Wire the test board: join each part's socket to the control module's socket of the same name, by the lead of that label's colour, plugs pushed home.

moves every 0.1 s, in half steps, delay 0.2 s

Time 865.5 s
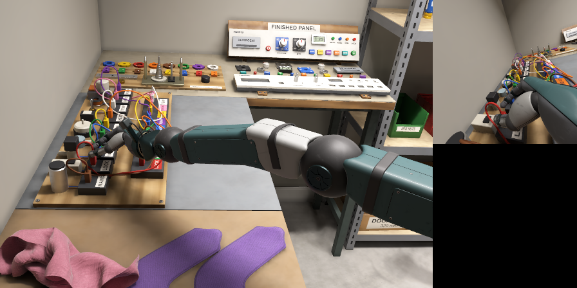C529 R436633470413548497496499600006t515532624i516562626m507544574e552587390

Rt500504500i500496500
Rt500501500
Rt500505499i501494498m500500499
Rt500502500i500499500m499500500
Rt500504499i501495499m500500499
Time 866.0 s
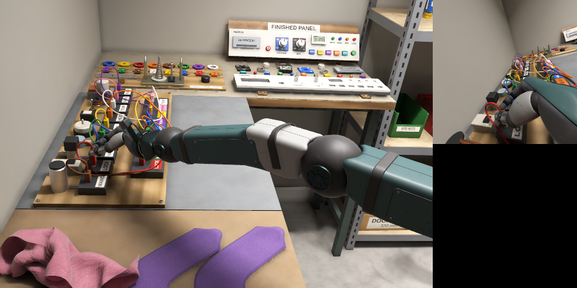C529 R436633470413548497496499600000t515536624i516557626m507544575e552587390

Rt501509497i502490497m500500497
Rt500506498i501493498
R500502500t500503499i500497499m500500497
R499502498m500500497
R499508498m500500497
R500514500
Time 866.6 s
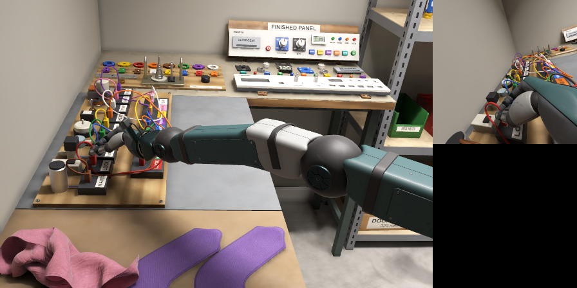C529 R436633470412548497496499600000t516537624i516553625m506544571e552587390

R500520500t500502499i501498499
R500524500t499502500i500499500
R500528500499500498500m500500501
R500528500t498505499i500496499
R502532499m500500499
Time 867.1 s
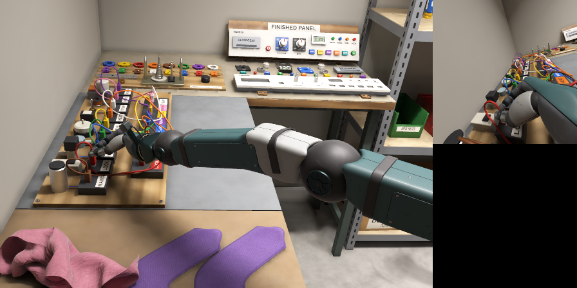C529 R436635469412548497495498600000t518537624i517554625m506544568e552590390

R501534497t497503499m500500499
R501534497i500497499
R500534500t497502499m500500501
R498524501i500498499m500500502
R499518498t497502500
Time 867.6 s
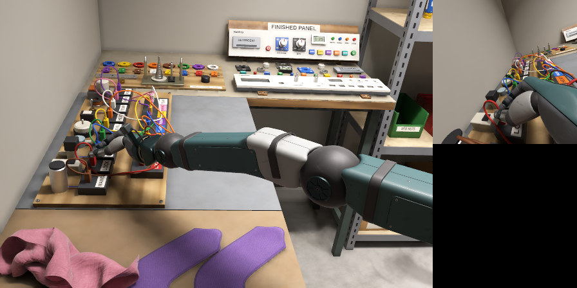C529 R436636470412547497496498600000t518537624i517554625m506544568e552593390

R501510497m500500502
R499502498t497503499i500497499
R500498500
Rt498502499i500497499
Ri500498500
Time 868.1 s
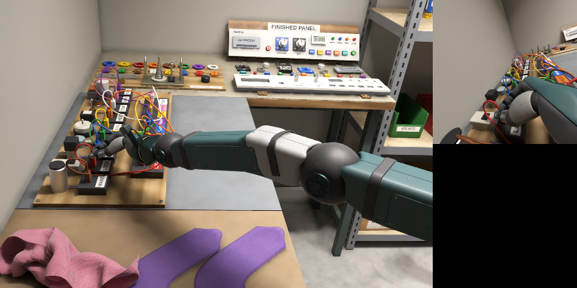C529 R436636469412548497495499600000t517537624i517555625m506544571e552590390

Rt498502500
hold
R500500500t498500500i500499500m500500501
Rt499497500i500504500m500500502
R498500501t499492500i499509500m500500503
Rt499491500i499510500
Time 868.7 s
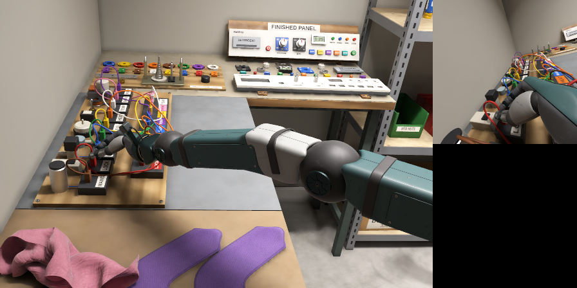C529 R436636469413548497495499600000t516536625i516556626m506544572e552590390

R500498500t499492500i499507500
R500494500t500497500
hold
hold
hold
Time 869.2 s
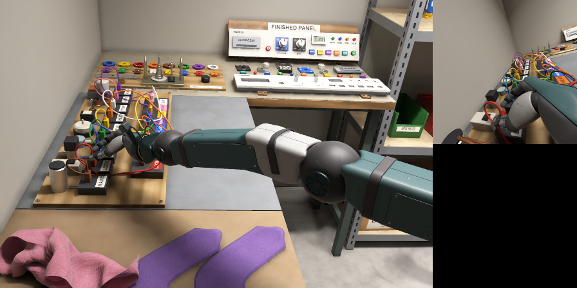C529 R436635469413549497495499600012t515528625i515565626m506544574e551590390

R506494500t500499500i500502500
R513488501
R522480502500502500500
R532472501500502500500
R551460500500504500500
R571452497500506500500
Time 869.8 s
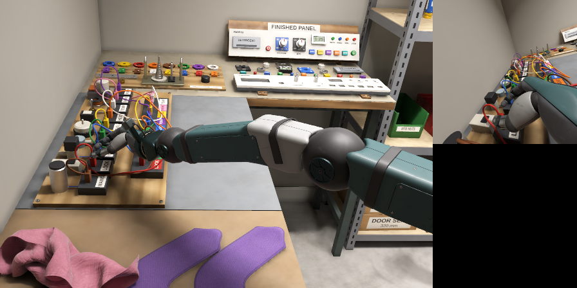C529 R439632470412548498496499600013t515527625i515567626m506544574e553577390

R588450495499508498500
R594452495499508498500
R598452494499508498500
R600454493500508500500
R600454493499510498500
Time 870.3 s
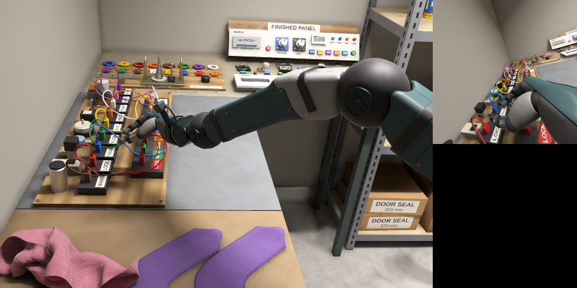C529 R461620469412548503503498600014t515527625i515567626m506544574e564548388

R597456496497510497500
R591462509487510488500
R579472524477512479500
R554488538467510469500
R530502547462506465500
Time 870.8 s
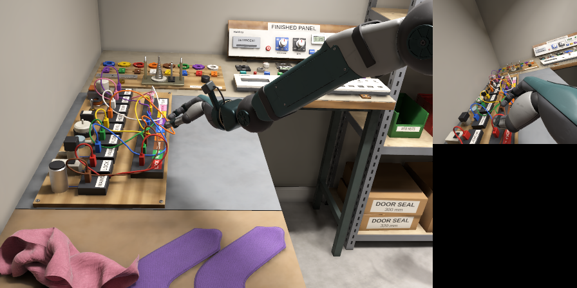C529 R484609469415551509511502599014t515527625i515567626m506544574e575532384

R516508549459506464500
R516510549460506466500
R515508541466504472500
R512508532473502478500
R509504518484502487500
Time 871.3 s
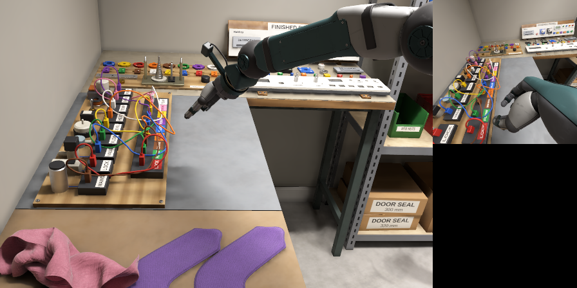C529 R493610480434574492523530593014t515527625i515567626m506544574e577536390

hold
R502500499
hold
hold
hold
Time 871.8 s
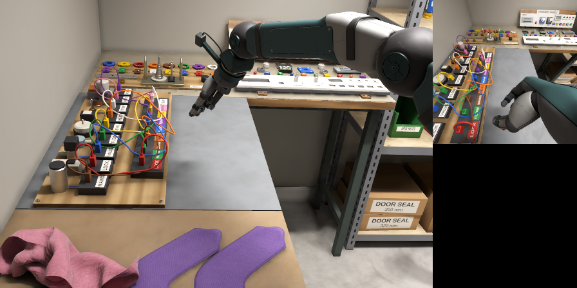C529 R496611484442579483528539588014t515527625i515567626m506544574e574546396

R500498472503498503500
R500500442508494505500
R500498408512490510500
R503500386515488512500
R502500373516488513500
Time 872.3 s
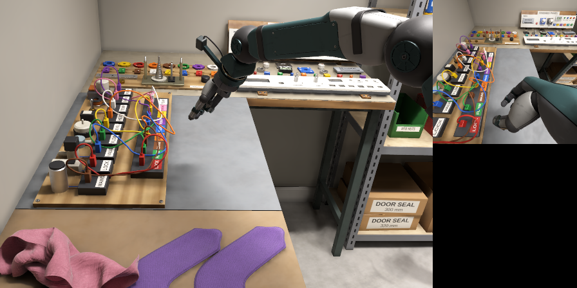C529 R495611478440579484525537590014t515527625i515567626m506544574e576539391

R502502371514486514500
R499504370514486514500
R499504370512484515500
R497504371512482515500
R497504371512482515500
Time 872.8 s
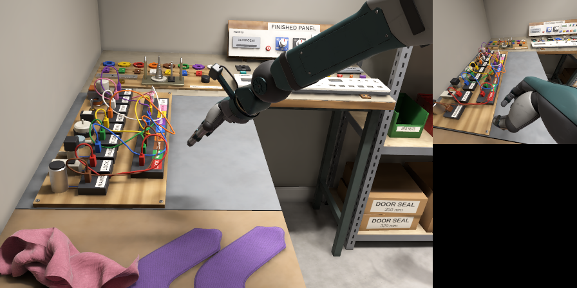C529 R496611442431571488508524597014t515527625i515567626m506544574e585517368

R497504369512480515500
R497502369510480516500
R497502369511478517500
R497504371509478518500
R495504370509476518500
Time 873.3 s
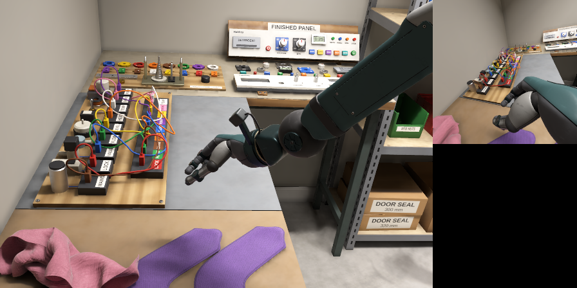C529 R496611412424563484490514599014t515527625i515567626m506544574e589511358

R494504374509476518500
R496502391506478517500
R496502414503482514500
R497502450
hold
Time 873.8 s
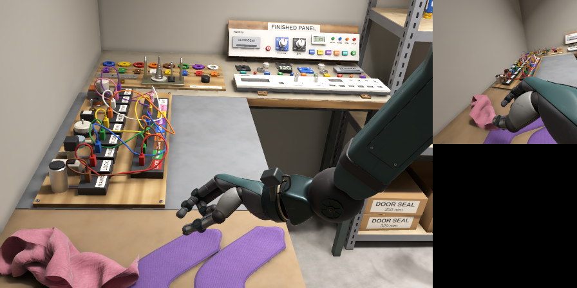C529 R496611378419551472468501595014t515527625i515567626m506544574e589510349

R496500495
hold
hold
hold
B500500497
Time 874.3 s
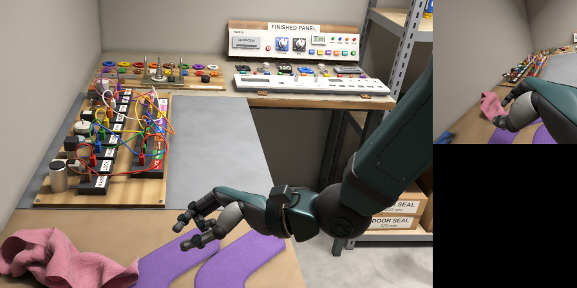C529 R495611374419550470465500594014t515527625i515567626m506544574e588510348

B500500486
B500500471
R501500502 B500500455
B500500444
R503500501 B500500435
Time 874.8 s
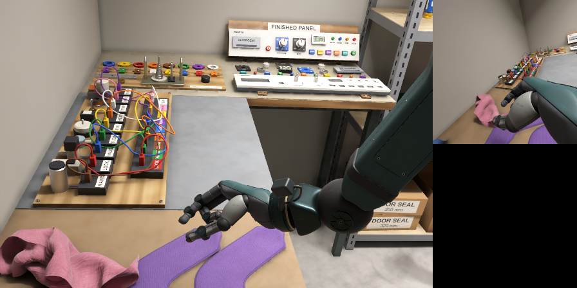C529 R498611381417550474471500596014t515527625i515567626m506544574e589510350

B500500429
B500500427
R501500502 B500500429
B500500434
B500500442
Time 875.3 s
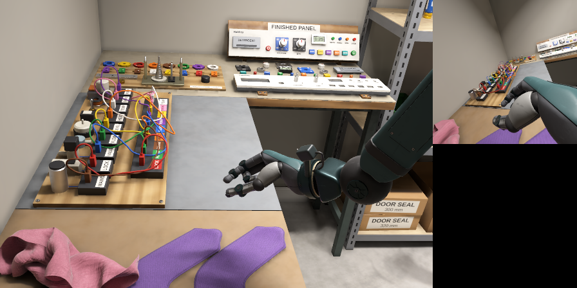C529 R519611414413550498498500600014t515527625i515567626m506544574e598510360

B500500453
R499498498 B500500467
B500500482
R499500498 B503500495
B511500501
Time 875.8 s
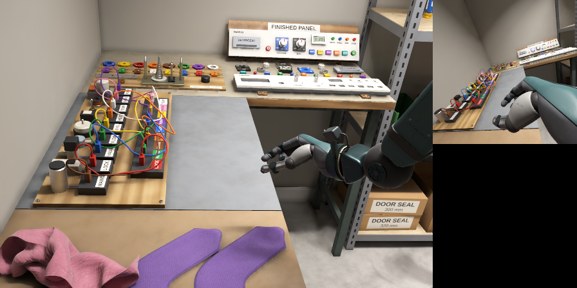C529 R534611429414550512513500599014t515527625i515567626m506544574e604510363

B523500501
R500502504 B535500501
B546500500
B554500500
B560500500
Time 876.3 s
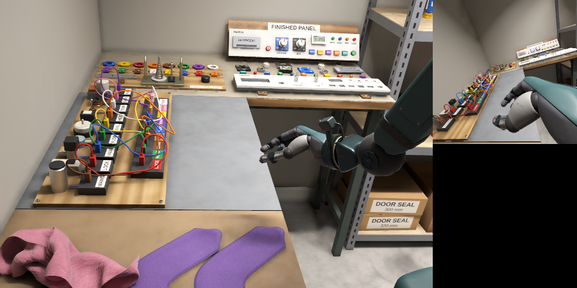C529 R533611443414550512514500599014t515527625i515567626m506544574e603510378

B564500500
B566500500
B565500500
B561500500
B555500500
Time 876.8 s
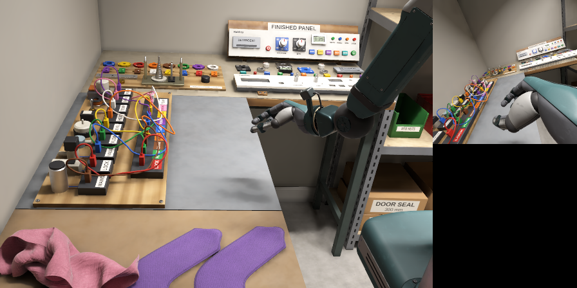C529 R531611478414550512514500599014t515527625i515567626m506544574e601510412

B547500500
B538500500
B526500500
B514500500
hold
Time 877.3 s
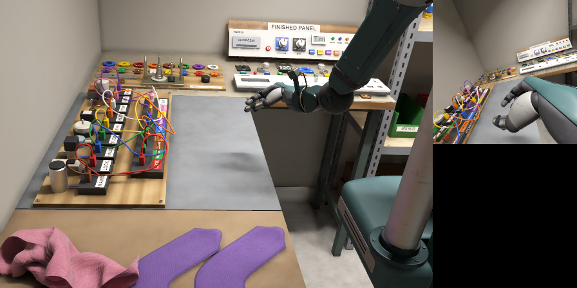C529 R529611500414550511514500599014t515527625i515567626m506544574e599510433

hold
hold
hold
R473506508500496500500
R443510512500492500500
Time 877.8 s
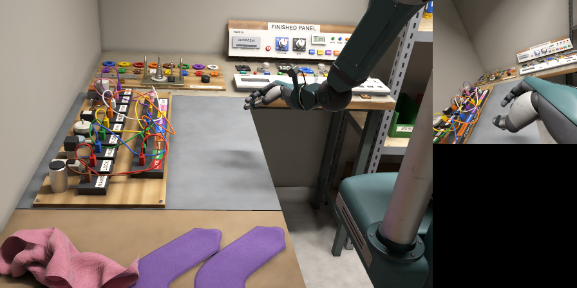C529 R529611502414550512514500599014t515527625i515567626m506544574e599510436

R410518522500490500500
R386522527500488500500
R374524529500486500500
R372524530500488500500
R372524530500488500500
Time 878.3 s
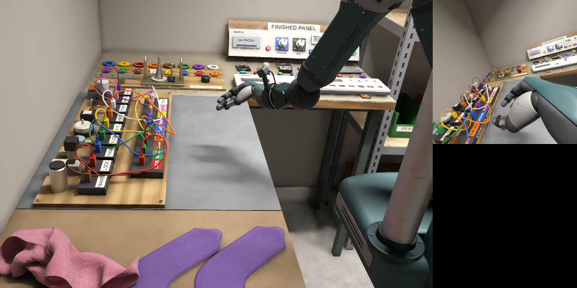C529 R505616507413550503504500600014t515527625i515567626m506544574e585518444

R372524530500490500500
R374524529500490500500
R374524529501490502500
R375522531501492502500
R377522530500492500500
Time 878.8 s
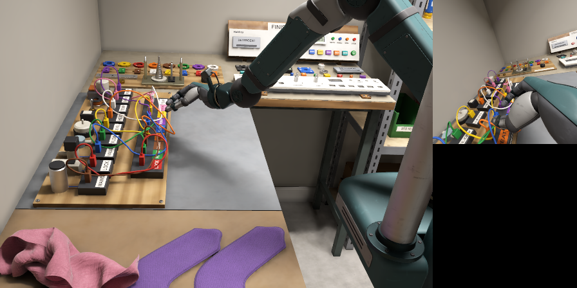C529 R470622515414550494494500600014t515527625i515567626m506544574e568535452

R396520525500494500500
R420514521501496502500
R458506513
hold
hold
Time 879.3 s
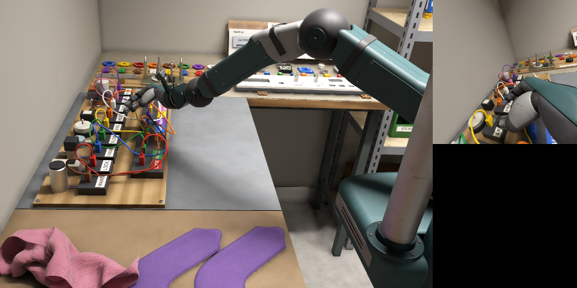C529 R446627520414550490489500599014t515527625i515567626m506544574e556554456

hold
hold
hold
R494504500
R485510501502498499500
R478518499
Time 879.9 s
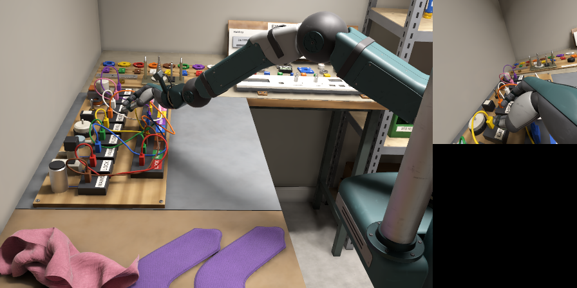C529 R445627520414550490489500599014t515527625i515567626m506544574e556555456

R474520499500498500500
R472522500500498500500
R470522500500498500500
R474516499500498500500
R478510499
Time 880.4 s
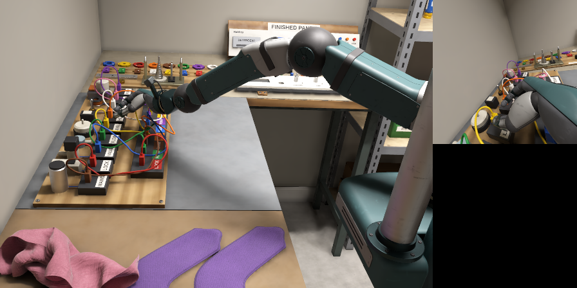C529 R439632520414550488487500599014t515527625i515567626m506544574e553562456

R483506500
R485504499500498500500
R487502499
R491502499
hold
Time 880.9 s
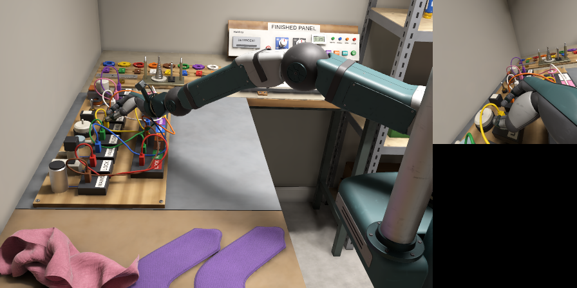C529 R433634520415550487485500599014t515527625i515567626m506544574e551570456

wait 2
R500498500t500506500i500494500
hold
Rt500506500i501493500
Rt500505500i501494500
Rt500505500
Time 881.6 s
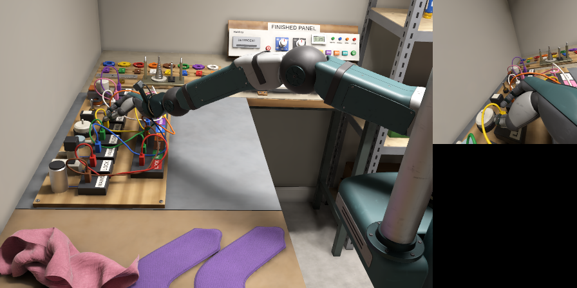C529 R433635520415550487485500599008t515531625i515563626m506544574e550572456

Rt500504498i500494498
Rt500501499i500498499
Rt500501500
Rt500502500i500497500
Rt500508498i501492497m500500498
Rt501512496i502488495m500500497
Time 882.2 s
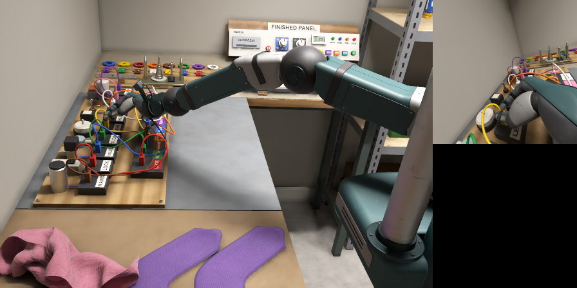C529 R432635520415550487485500599000t515537624i516556625m506544574e550572456

R500502500t500505498i501495498m500500497
Rt500502499i501497499m500500497
R500504500m500500497
R500508500t500503499m500500497
R502510499t500505499i500495499m500500497
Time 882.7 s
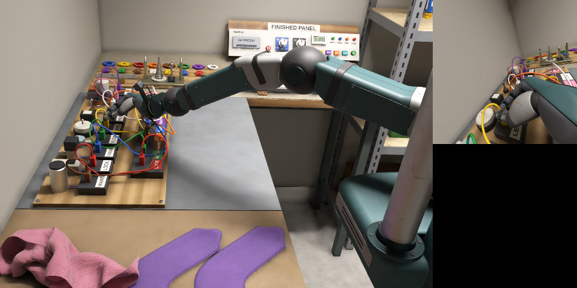C529 R432635520414550487485500599000t516538624i517554625m506544570e550572456

R502514499t500507498i501493498m500500497
R502518499t500508498i501492497m500500497
R502522499m500500497
R502524499t499506498i501494498
R502526499i500494498m500501498
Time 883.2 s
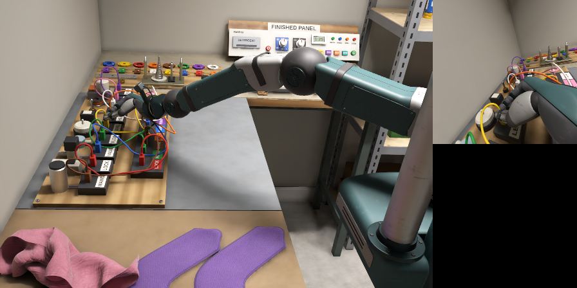C529 R433636520414549487485499599000t517538624i517554625m506544565e550573456

R502528499t498505498i500495498m500501499
R500530500t498505499m500500501
hold
R498528501t499508498i501492498
R499524498t499509497i501492497m500500499
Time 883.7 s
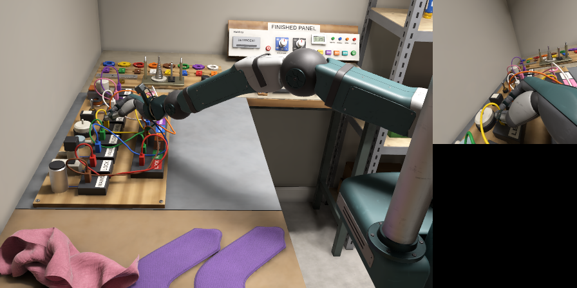C529 R433636520414549488485499599000t518537624i517553625m507545564e550573457

R499516498i500493498
R499508498t498507498i500495498
R499504498t498505499i500497499
Rt498503499i500498499m500500502
Rm500500503
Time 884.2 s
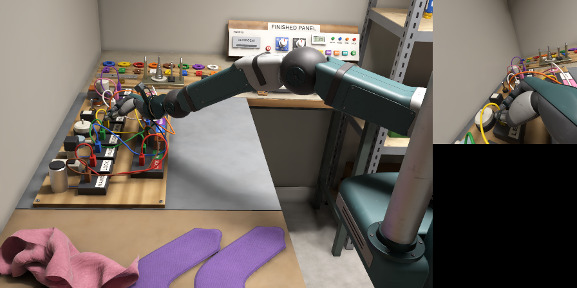C529 R433635520414550487485500599000t517537624i517553625m507545563e550572456

Rt498502499i500498499m500499504
Ri500498500m500499504
R500504500t499501500i500499500m500500502
R500502500t499497500i500504500m500500502
R499502503t499493500i499509500m500500505
Rt499492500i499511500m500500505
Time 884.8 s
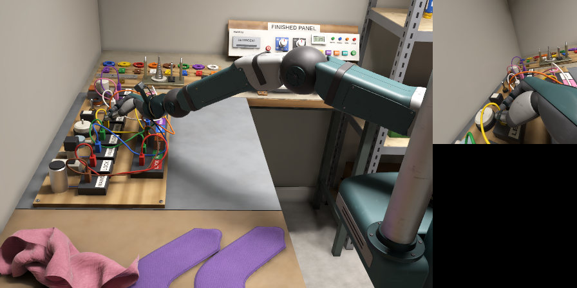C529 R433635520414550487485500599000t516537624i516555625m507544568e550572456

R500498500t499492500m500499503
R502496499t499496500m500500502
R500496500t500499500
hold
hold
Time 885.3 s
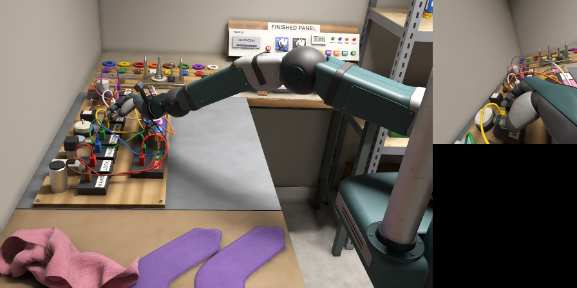C529 R433635520415550487485500599012t515528624i515566625m507543574e550572456

hold
R506494500t500499500i500501500
R513488501500502500500
R523480504
R532474505500502500500t500499500
